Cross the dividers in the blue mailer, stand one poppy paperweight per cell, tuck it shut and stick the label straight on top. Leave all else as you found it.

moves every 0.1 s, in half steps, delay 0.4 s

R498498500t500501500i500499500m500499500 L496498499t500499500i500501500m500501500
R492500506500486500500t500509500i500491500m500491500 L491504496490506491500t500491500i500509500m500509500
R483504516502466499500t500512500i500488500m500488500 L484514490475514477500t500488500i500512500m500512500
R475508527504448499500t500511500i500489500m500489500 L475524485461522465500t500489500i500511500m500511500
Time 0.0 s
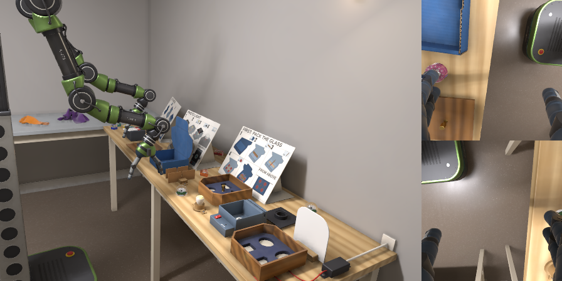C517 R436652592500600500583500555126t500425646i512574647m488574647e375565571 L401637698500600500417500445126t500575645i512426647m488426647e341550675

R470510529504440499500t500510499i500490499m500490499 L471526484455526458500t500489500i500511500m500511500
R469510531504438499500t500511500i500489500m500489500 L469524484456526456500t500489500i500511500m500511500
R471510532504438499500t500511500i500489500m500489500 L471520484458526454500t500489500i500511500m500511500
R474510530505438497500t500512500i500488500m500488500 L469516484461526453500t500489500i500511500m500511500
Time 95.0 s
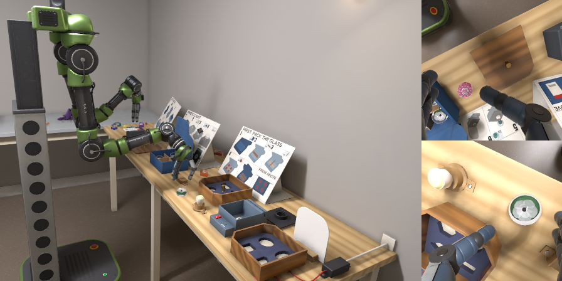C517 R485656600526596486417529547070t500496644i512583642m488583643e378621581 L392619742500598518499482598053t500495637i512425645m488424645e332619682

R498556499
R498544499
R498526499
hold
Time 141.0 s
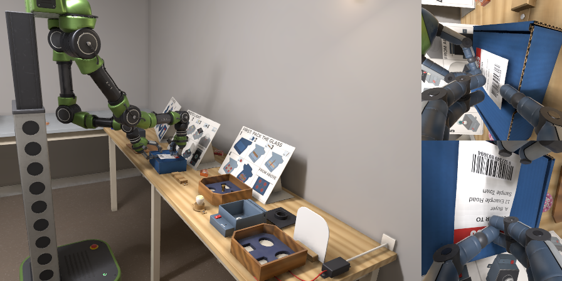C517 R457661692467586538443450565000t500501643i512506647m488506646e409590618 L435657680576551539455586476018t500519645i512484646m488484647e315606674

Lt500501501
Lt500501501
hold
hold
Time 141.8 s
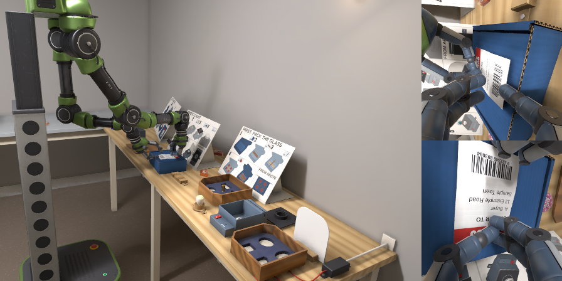C517 R457661692467586538443450565000t500501643i512506647m488506646e409590618 L435658680576552539454586476016t500518646i512484646m488484647e316606674

R487508478 L430470500
R474504458 L420466508t500499500
R456504450 L419466509
R442504453i500494498 L430470507
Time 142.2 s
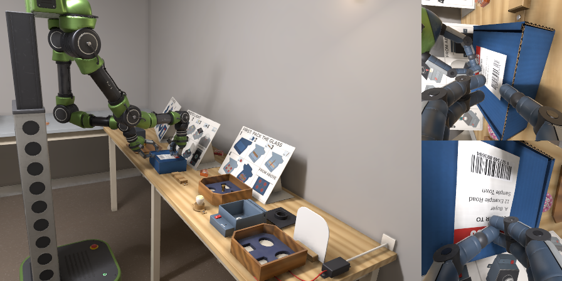C517 R457661692467586538443449565000t500501643i512506647m488506646e409590618 L429655678576552539454586476017t500518646i512484646m488484647e311606675

R433508459i500494498m500497499 L456480503
R435506468t500501500i500493498
R438506486
R446506507m500498499
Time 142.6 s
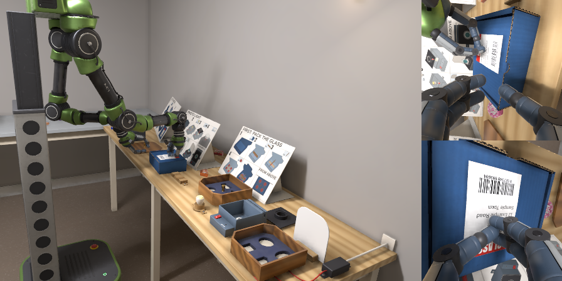C517 R452661686467586538443450565000t500500643i512505647m488506646e404594613 L416649679576552539454586476016t500517645i512484646m488484647e298604677

R468504530i500494498
R491504541499498502500t500500501i500497499m500499500
R522504544t500499501m500500499
R544502539t500502500i500495498m500498499
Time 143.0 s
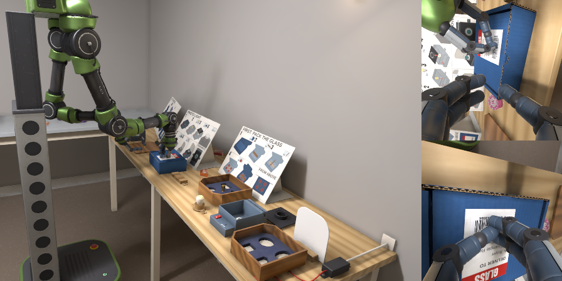C517 R441662682468587538443450565000t500500643i512503647m488506646e395600605 L412648680576551539454586476016t500517645i512484646m488484647e293603679

R558502535
R563500531
R562496529
R557488525
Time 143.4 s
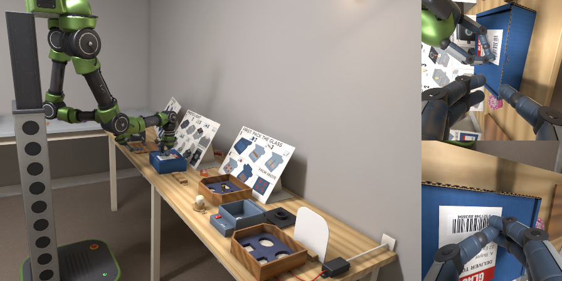C517 R441662688466586537442450565000t500500643i512505647m488507646e397598609 L412648680576551539455586476016t500517645i512484646m488484647e293603679

R541462518
R524438507t500496501i500498499m500499500
R509446501
R501470498
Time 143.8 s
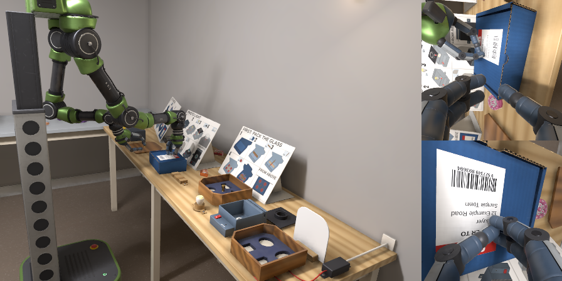C517 R452661694466586537443450564000t500501644i512505647m488507646e406592618 L412648680576551539454586476016t500517645i512484646m488484647e293603679

Rt500500499i500496498m500497499
Rt500502499i500495497m500497498
Rt500503499i500494497m500496498
Rt500500501i500497498m500499499
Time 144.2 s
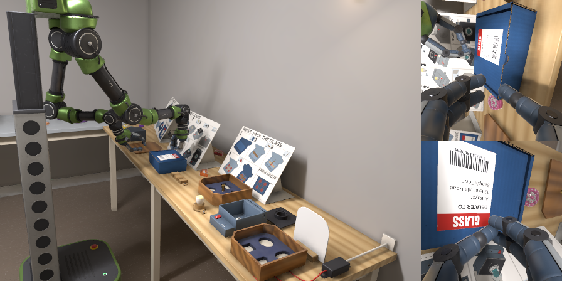C517 R457653696467587537442450565000t500499644i512504647m488507647e409589621 L412648680576551539454586476016t500517645i512484646m488484647e293603679

Rt500498501i500498499
Rt500497501i500499499m500501500 L498498496
Rm500499500 L496498495
Rt500498500
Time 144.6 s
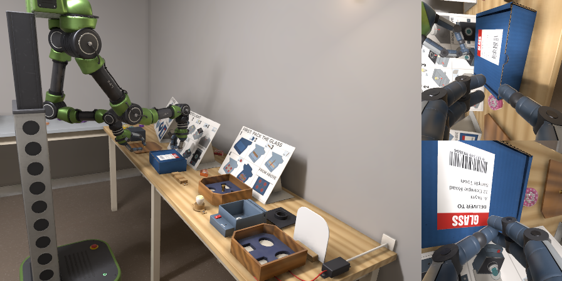C517 R457653696467587537442450565000t500499643i512503647m488506646e409588621 L412648680576551539454586476016t500517645i512484646m488484647e293603679

hold
hold
hold
R499470497t500496501i500502500m500502500
R499440497t500486502i500512501m500510500
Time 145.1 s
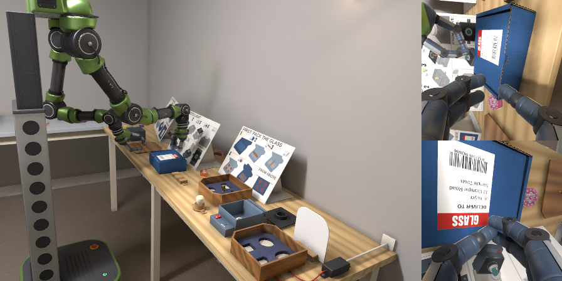C517 R457653696467587537442450565000t500498643i512504646m488506646e409589621 L412648679576551539454586476016t500517645i512484646m488484647e293602679

R498420499t500475502i500521501m500519501
R498422499t500475501i500523500m500520500
R498446499t500484500
Rt500493500
Ri500503500m500503500
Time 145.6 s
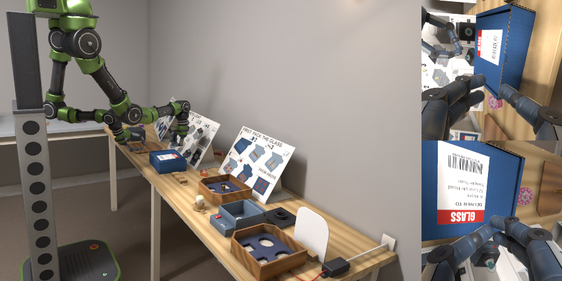C517 R457646696467587537442450565002t500490644i512509647m488510646e409589621 L412648679576551539454586476016t500517645i512484646m488484647e293602679

hold
R498498499
Rt500501500i500499500
hold
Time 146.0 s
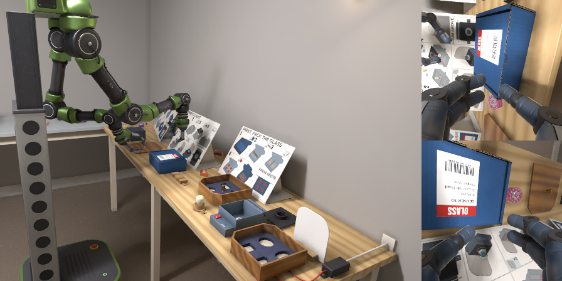C517 R457638696467587537442450565041t500470645i512529647m488527646e410588621 L412648679576551539454586476016t500517645i512484646m488484647e293602679

hold
R498498499
hold
hold
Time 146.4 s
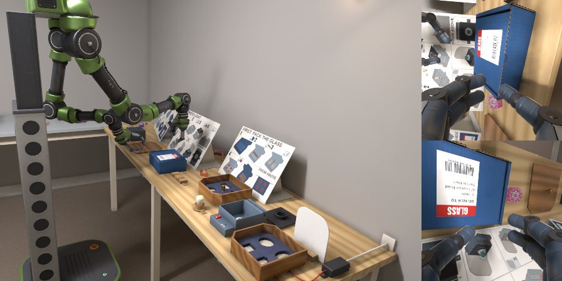C517 R457638696467587537442450565040t500470645i512528647m488528646e410588621 L412648679576551539454586476016t500517645i512484646m488484647e293602679

hold
hold
hold
hold
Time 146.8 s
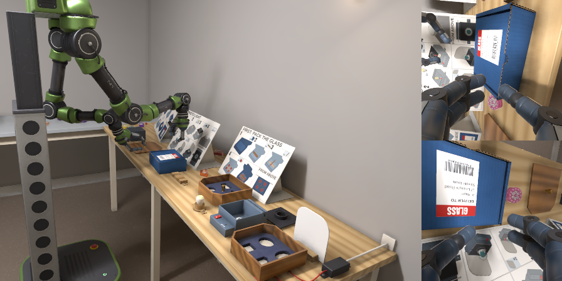C517 R457638696467587537442450565040t500471645i512528647m488528646e410588621 L412648679576551539454586476016t500517645i512484646m488484647e293602679

done
